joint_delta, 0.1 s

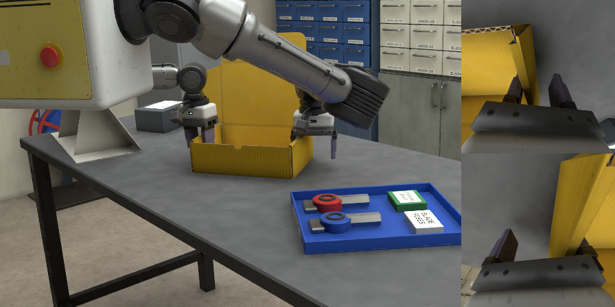R joints 39 47 -51 91 59 -88 24, 517 -339 42, 0 1 -100, -16 99 1, 82. L joints 62 10 -84 80 64 -84 53, 511 -35 59, 0 -4 -100, 30 95 -3, 44. Torso joints 382. Base. Camera -908 -695 484, 89 36 -28, 36 -93 -7

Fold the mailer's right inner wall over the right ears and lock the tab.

R500500500499502500495498 L500496496493499496495498 B500500500
